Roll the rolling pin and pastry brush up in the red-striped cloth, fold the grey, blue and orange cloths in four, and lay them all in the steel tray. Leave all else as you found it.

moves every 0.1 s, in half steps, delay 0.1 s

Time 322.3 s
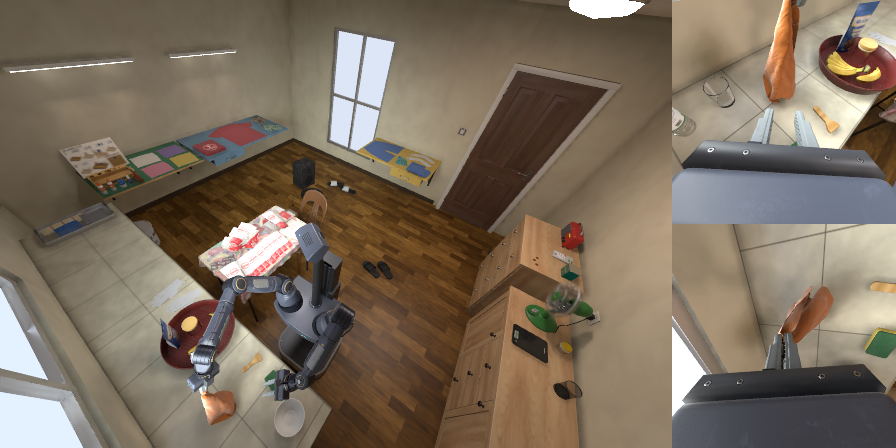C546 R383811287483589458553544573002e397765390 L447826291419558492490500600030e532746347

R508416515491500509500 L520462515499508504500
R510418518489500508500 L522462515499508504500
R509420522491498509500 L522464515499506504500
R511424524 L520466517499506504500
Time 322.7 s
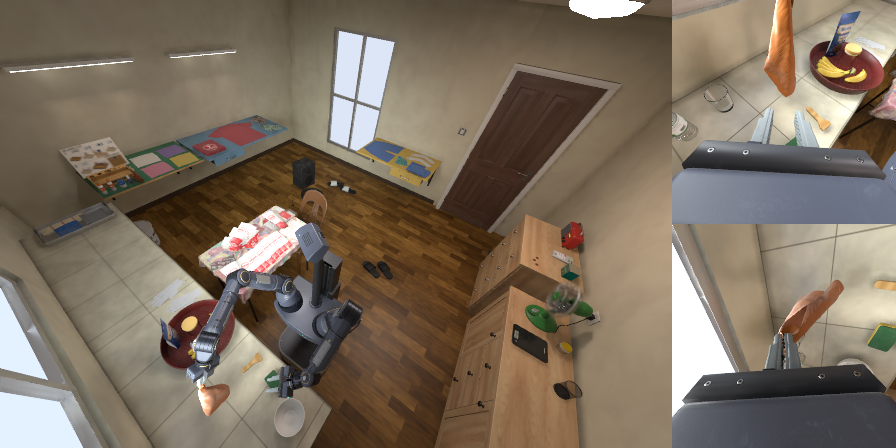C546 R384796290479585453550551570002e401760396 L451819293417556496495500600030e541745351

R512426526498498502500 L517466519501508504500
R514432528498498500500 L518468517502508502500
R517432533 L517468519500508502500
R519432537500498500500 L519470521499508504500
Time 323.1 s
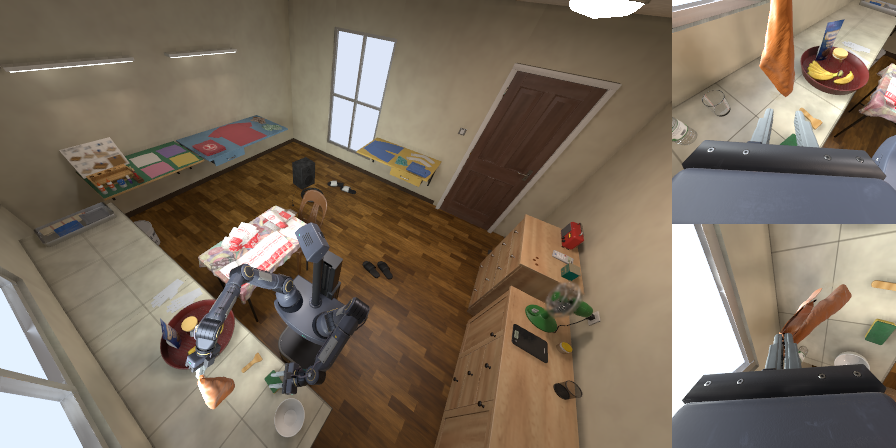C546 R387780296478584451548553570002e405756399 L455812297416554500500500600030e548746354

R518434539 L519470521499508504500
R520436541500498500500 L517472521501508504500
R522440544 L517472523501506504500
R521440548500498500500 L517472523499506504500
